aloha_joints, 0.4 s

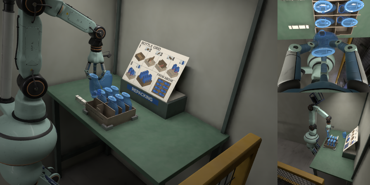R joints 6 -10 122 0 61 115, 308 -37 248, -2 -1 -100, -52 -85 2, 38, tips 0 -26 145, 22 13 146, -25 15 146. Torso joints 268. Base. Camera -447 -1148 805, 64 64 -43, 74 -67 10
[0.112, -0.181, 2.129, 0.006, 1.067, 2.002, 0.27, 0.000, -0.026, 0.145, 0.022, 0.013, 0.146, -0.025, 0.015, 0.146, 0.268, 0.000, 0.000, 0.000]

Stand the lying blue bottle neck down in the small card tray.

[0.078, -0.074, 2.139, -0.052, 1.013, 2.134, 0.16, 0.000, -0.023, 0.145, 0.015, 0.012, 0.143, -0.015, 0.011, 0.143, 0.268, 0.000, 0.000, 0.000]
